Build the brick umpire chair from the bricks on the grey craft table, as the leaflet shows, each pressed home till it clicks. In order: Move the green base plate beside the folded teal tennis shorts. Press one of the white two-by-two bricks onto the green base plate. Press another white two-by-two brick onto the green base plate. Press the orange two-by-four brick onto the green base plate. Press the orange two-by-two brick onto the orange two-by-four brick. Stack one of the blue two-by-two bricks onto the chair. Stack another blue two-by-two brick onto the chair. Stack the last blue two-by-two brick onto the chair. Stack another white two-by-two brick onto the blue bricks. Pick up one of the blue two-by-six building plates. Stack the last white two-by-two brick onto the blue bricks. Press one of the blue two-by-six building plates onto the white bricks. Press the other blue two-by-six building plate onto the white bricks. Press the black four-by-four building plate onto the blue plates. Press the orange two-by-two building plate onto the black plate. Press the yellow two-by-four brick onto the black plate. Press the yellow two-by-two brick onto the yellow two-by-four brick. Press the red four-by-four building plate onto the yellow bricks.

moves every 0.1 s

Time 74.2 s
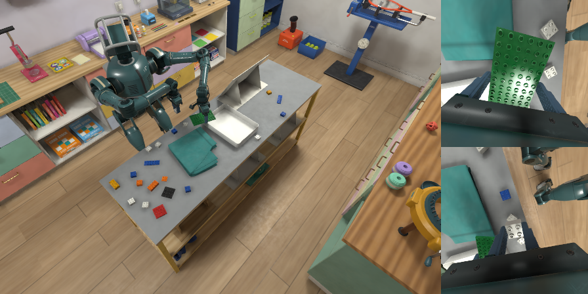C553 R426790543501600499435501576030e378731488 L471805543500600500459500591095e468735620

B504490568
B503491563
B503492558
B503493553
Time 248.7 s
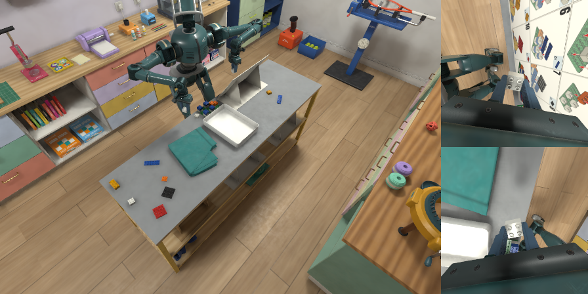C553 R441792552499600499405499531030e368732569 L525788653500600500548500412031e568732715

R540481541501496500500e530482492
R539481542501496500500
R539481542501495499500
R539481542501495499500
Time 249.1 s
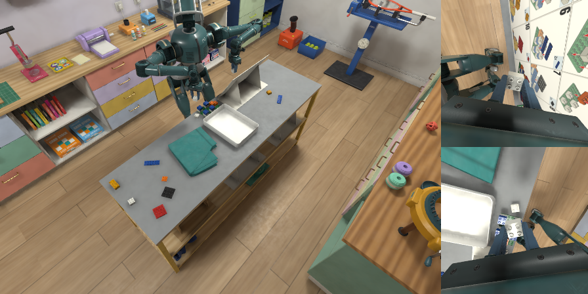C553 R456784568499600500403499526030e383725567 L525789653500600500548500412031e568732715

R539481541501495500500
R539481541501495500500e545480503
R539481541500496500500
R539481541500496500500
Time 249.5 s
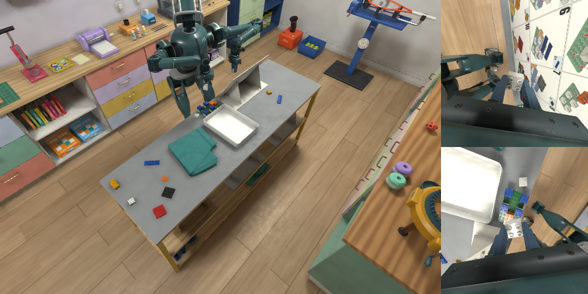C553 R475775589499600500402499518030e404716568 L525789653500600500548500412031e568732715

R539482541501495499500
R537484539501496499500
R532489534500496500500e538488517
R525497526500497500500
